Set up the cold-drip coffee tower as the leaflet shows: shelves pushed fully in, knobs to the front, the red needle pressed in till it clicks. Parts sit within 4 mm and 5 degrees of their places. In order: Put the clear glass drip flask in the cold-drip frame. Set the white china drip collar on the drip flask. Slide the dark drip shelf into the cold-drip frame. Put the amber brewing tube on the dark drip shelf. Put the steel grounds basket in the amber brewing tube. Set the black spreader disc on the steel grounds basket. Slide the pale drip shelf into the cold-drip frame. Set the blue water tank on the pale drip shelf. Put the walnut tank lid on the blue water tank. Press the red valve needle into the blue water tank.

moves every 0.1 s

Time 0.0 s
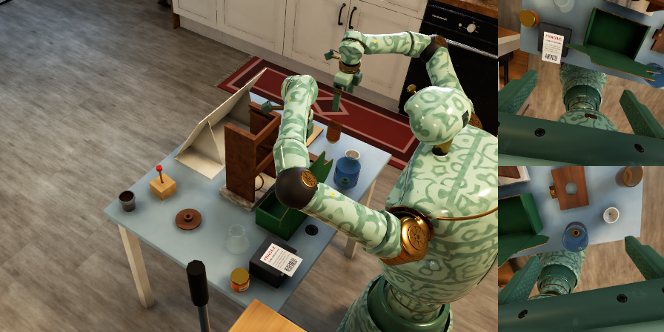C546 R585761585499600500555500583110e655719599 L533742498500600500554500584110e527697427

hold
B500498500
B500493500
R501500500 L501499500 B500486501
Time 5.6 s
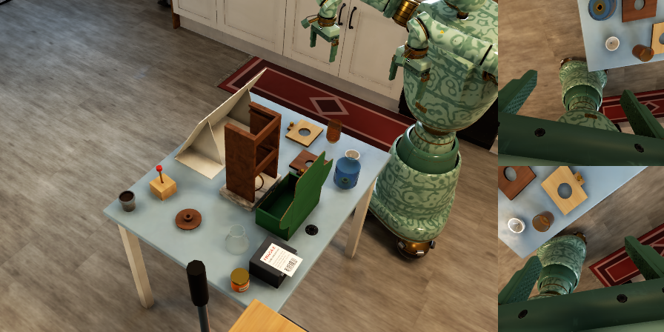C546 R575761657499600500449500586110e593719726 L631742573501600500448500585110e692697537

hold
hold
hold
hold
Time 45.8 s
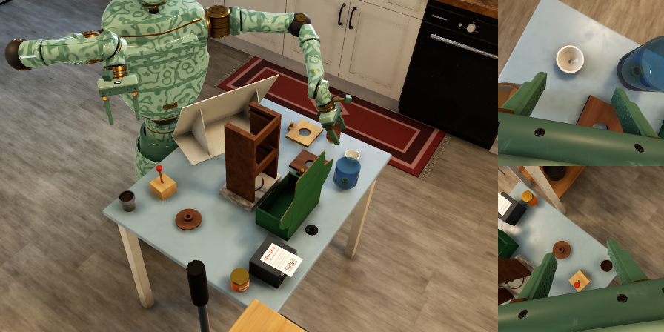C546 R411738530514584447403501476067e333706569 L595821603548586482464500407087e553742677

L526539504498495497500
L519530504499496497500
L512520503499497498500
L505510501
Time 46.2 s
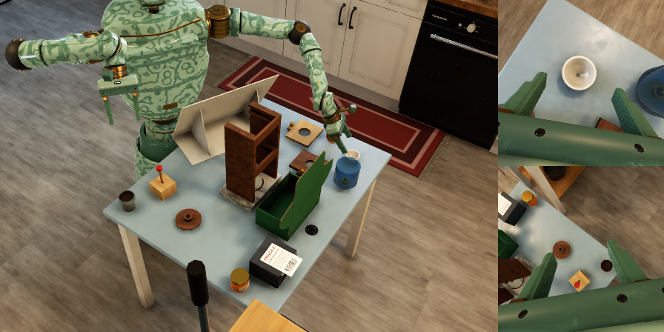C546 R411738530514584447403501476067e333706569 L603832605551584483469500405087e553747671

hold
L500500499
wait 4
L499499500
hold
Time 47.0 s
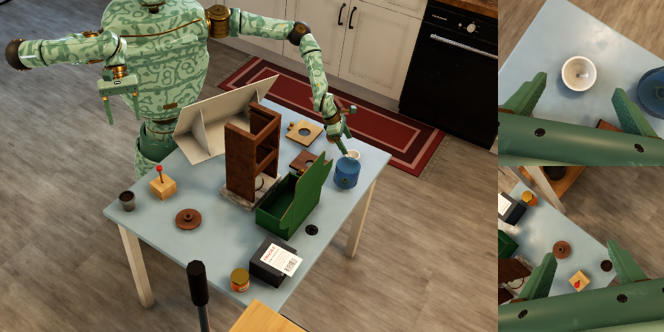C546 R411738530514584447403501476067e333706569 L603832604551584483469500405087e553748671

hold
L500499500
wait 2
L502505500
L505512499
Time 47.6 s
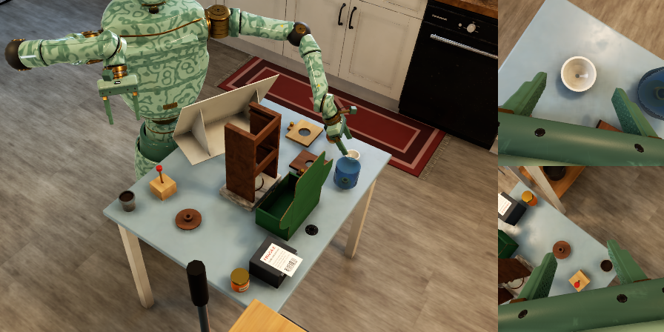C546 R411738530514584447403501476067e333706569 L603834604551584483469500405087e552748670

L509519499
L510521499
L510520499
L509517498
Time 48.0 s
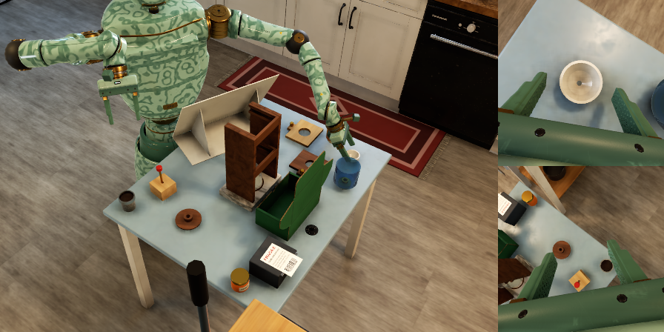C546 R411738530514584447403501476067e333706569 L608842603551584483469500405087e551753664

L508514497500500499500
L507511498
L504506499
hold
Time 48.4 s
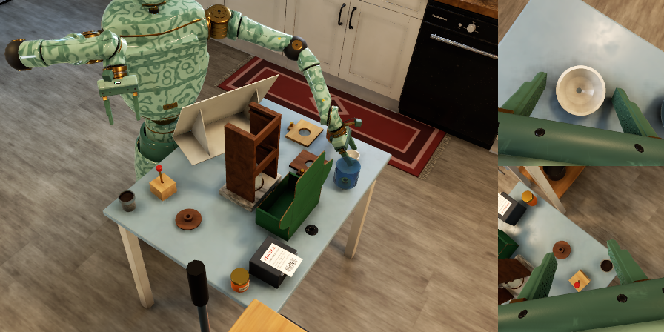C546 R411738530514584447403501476067e333706569 L610846602552584483469500405087e549757660

hold
L500499501500500500460
L500499500500500500460
L500499500500500500460
L500499500500500500490
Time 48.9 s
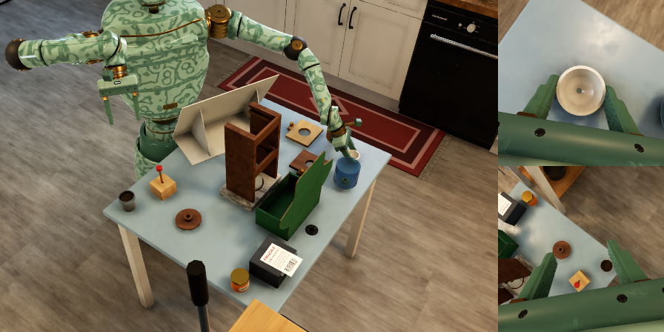C546 R411738530514584447403501476067e333706569 L610846602552584483469500405058e549757660

L500499501500500500490
L500499501500500500490
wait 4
L500494500
L500487500
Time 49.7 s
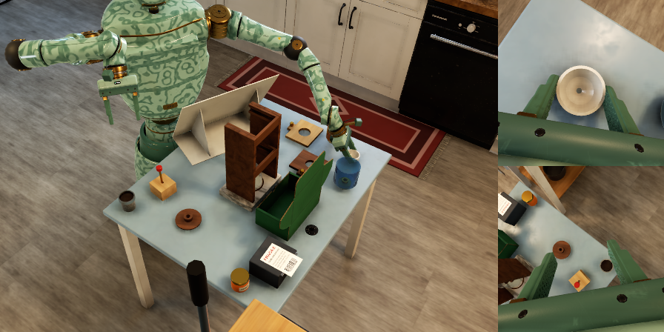C546 R411738530514584447403501476067e333706569 L610846602552584483469500405058e549757660

L500478500e505485508
L500473500e505482510
L500476501
L499482501
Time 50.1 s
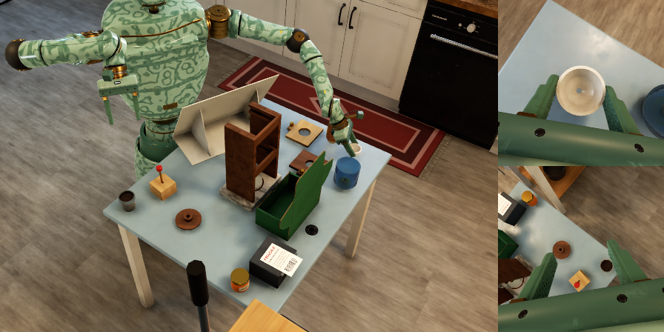C546 R411738530514584447403501476067e333706569 L610836602552584483469500405058e551751664

L500490501
L500496500
hold
hold
R499498501 L500498500
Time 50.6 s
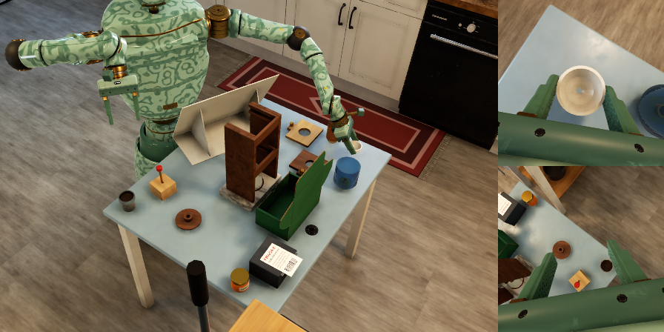C546 R411738530514584447403501476067e333706569 L610834603552584483469500405058e552750665

R499493501e499493502 L500493500e499500504
R499486502e499486504 L500486500e497498506
R499480503e500479506 L500480502e496493506
R499476502e500477506 L499476501499500500500e496490506
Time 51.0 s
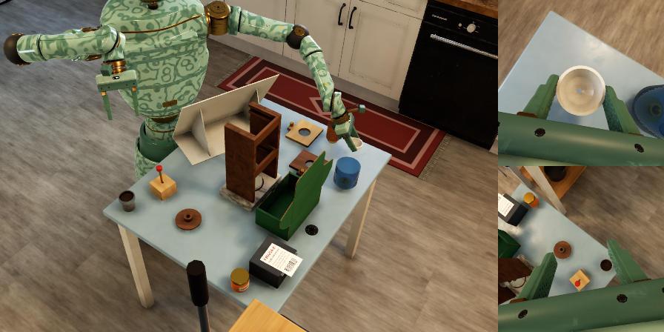C546 R410733531514584447403501476067e333701570 L610829602552584483469500405058e551748667

R500473500499500500500e501475507 L499473500e496487507
R500476500e500477506 L499476500e496487504
R500479501e500479505 L500479501e495487502
R499480501e500479505 L500479501e495486501
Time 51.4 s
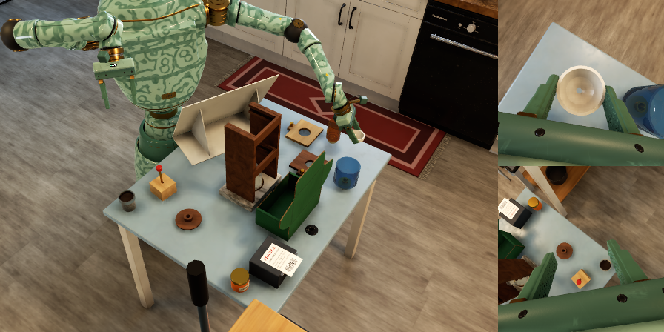C546 R411722531514583446403500476067e333691573 L610818602552584483469499405058e549743669

R499480500e500479505 L499480500e495486500
R500479500e500479505 L499479500e495486500
R500480500e500479504 L500480500e495486499
R500479501e500478504 L500479500e495485499
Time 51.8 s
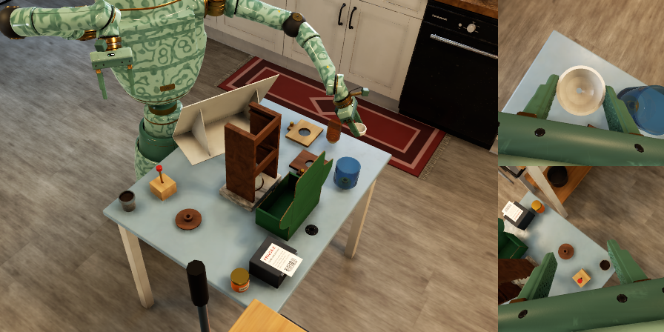C546 R411714531514583446403500476067e334681575 L610810602552584483469499405058e547737669

R500479501e500478504 L499479501e495485500
R500479500e500477504 L499478501e495484500
R499478500e500477504 L499478500e495484499
R499478500e500477504 L500478500e495484499
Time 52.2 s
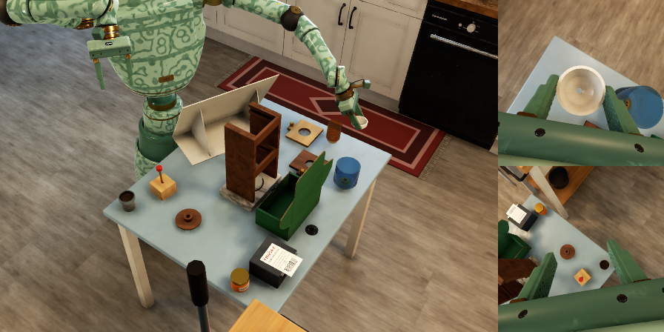C546 R411705531514583446403500476067e334672576 L610801602552584483469499405058e545730669

R500479500e501478504 L500479501e495486498
R500479500e501478503 L500479501e494486498
R500480500e501477503 L500480501e494486498
R500483500e500479503 L499483500e493488496
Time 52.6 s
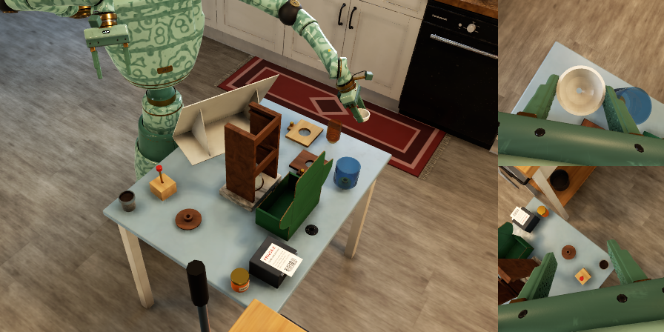C546 R411696530514583446403500476067e334662578 L610792602552584483469500405058e542724668

R500488500501500500500e500484502 L499489500e493493496
Re500492501 L499495501501500500500e495500497
L500499501e498503499
hold
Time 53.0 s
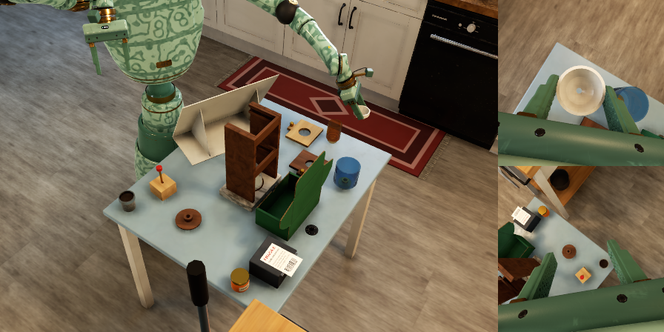C546 R411694530513584447403500476067e334658578 L610790603552584483469500405058e540723667

hold
hold
L493493499
L485487497500501500500
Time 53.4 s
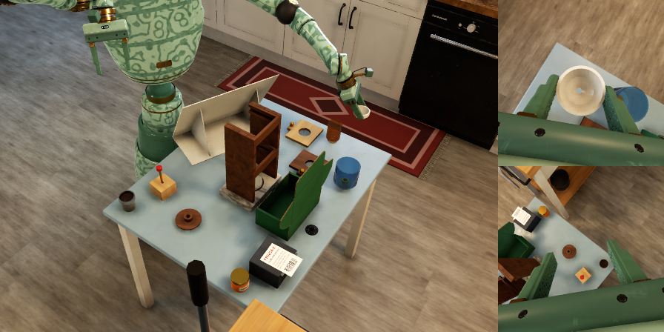C546 R411693530514584447403501476067e334658578 L609789602552584483469500405058e541723668

L475479494500502500500
L466472492500503500500
L460467491500503500500
L458465490500503500500
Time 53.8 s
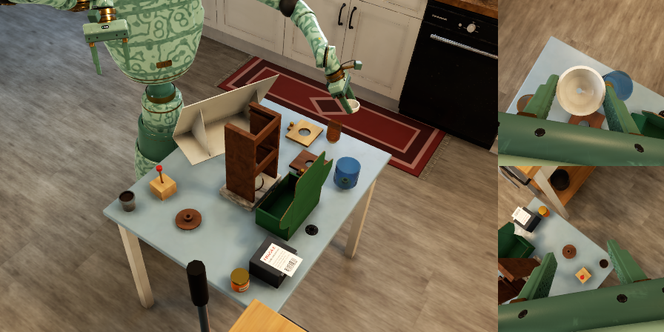C546 R411693530514584447403501476067e334658578 L596778599552583481466500406058e544719676

L457465490500503501500
L457465490500503501500
L456466489500503501500
L455468489501503500500
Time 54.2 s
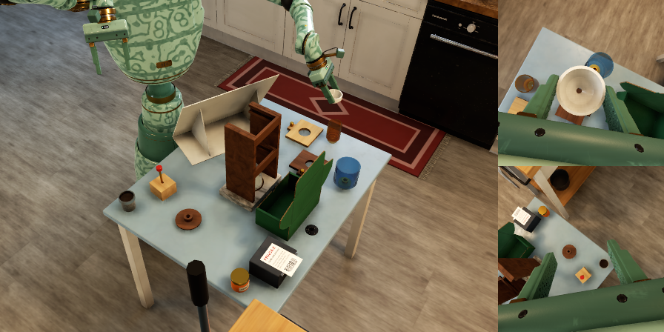C546 R411693530513584447403500476067e335658578 L578764595551584478461500408058e545716678

L452472488501503500500e500494489
L450476488500504500500e499495485
L448481487500504500500e498497483
L447486487500504501500
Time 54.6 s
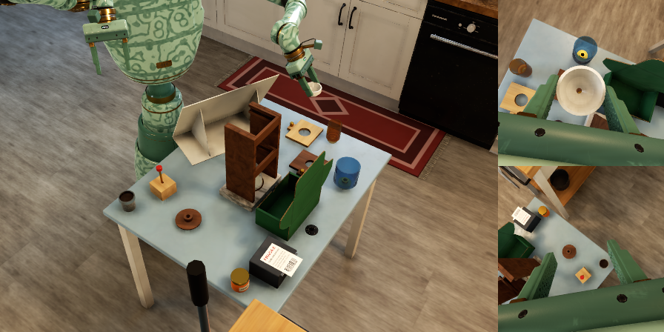C546 R411693530513584447403500476067e335658578 L557754590550583476457500410058e545714673

L446491487501504501500
L445495487501504500500
L445497486500504500500
L445498486500504500500
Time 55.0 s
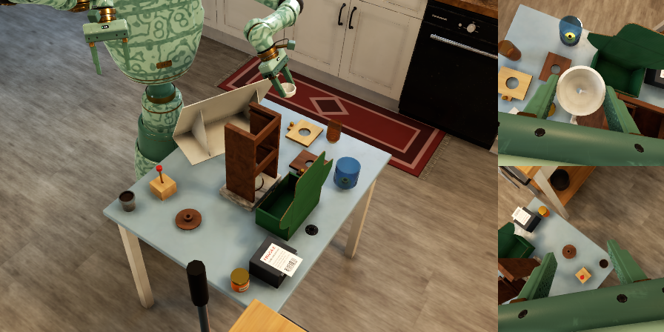C546 R411693530513584447403500476067e335658578 L535752584548584473452500413058e541715662

L445499487500504500500
L445500487500504500500
L445501487500504500500
L446503487500504500500
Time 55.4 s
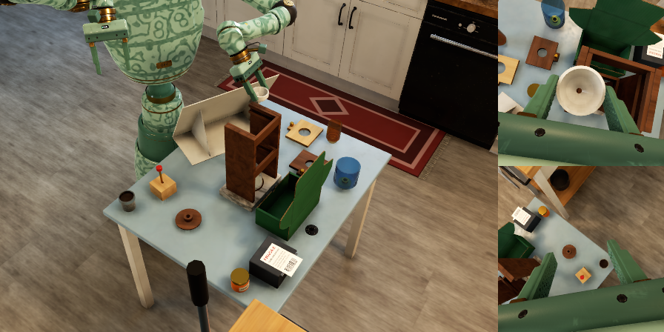C546 R411693530513584447403500476067e335658578 L512752579547583471447500415058e534715648

L449512488500504500500
L454522489500504501500
L468536493e478527489
L483547496
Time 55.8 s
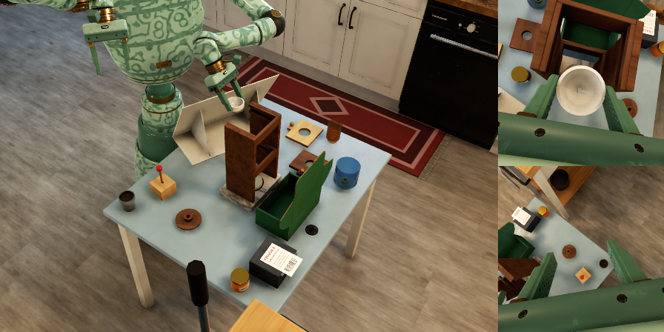C546 R411693530514584447403501476067e335658578 L493761574545584469443500418058e523721637

L495554498499501500500
L502554498
L505554498
L507552497
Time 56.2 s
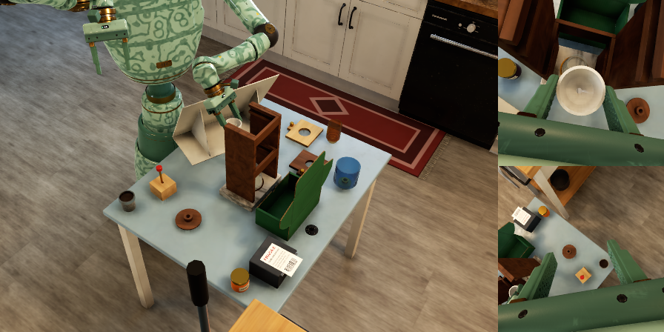C546 R411693530514584447403501476067e334658578 L492784573545583468443500418058e519733641

L507547497
L506543497e493511503
L505541498e492510501
L505539498e491510501
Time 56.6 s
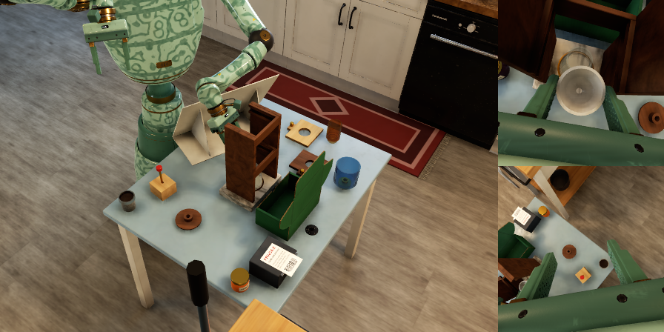C546 R411693530514584447403501476067e334658578 L495803572545583468442500418058e515739642

L504532499
L503523499
L502512500
L501504501
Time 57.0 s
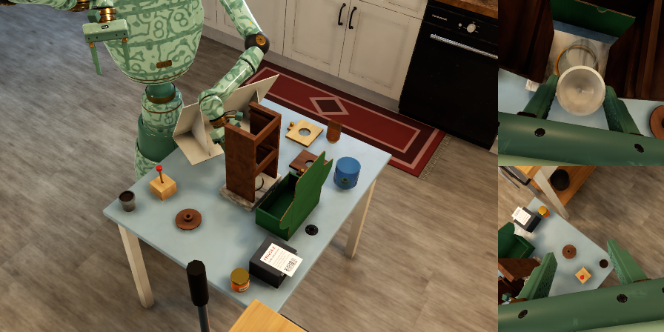C546 R411693530514584447403501476067e334658578 L496814571545583468442500418058e512742642

hold
hold
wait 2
L501500500
L503500500501500500500
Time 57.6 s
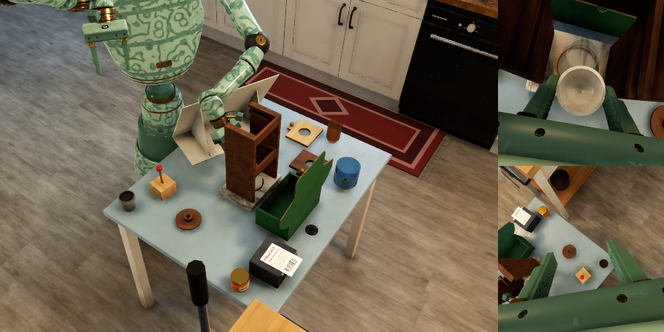C546 R411693530514584447403501476067e334658578 L496814571545583468442500419058e512742642

L505500499
L506500498
L505500498
L505500498500501500500
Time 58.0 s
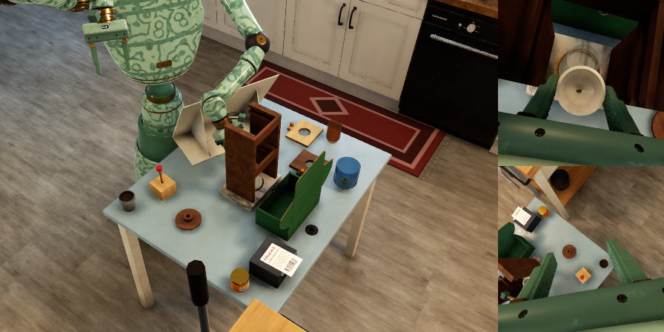C546 R411693530514584447403501476067e334658578 L498814570545584468442500419058e512742642

L505500498
L505500497
L504500497
L504500497
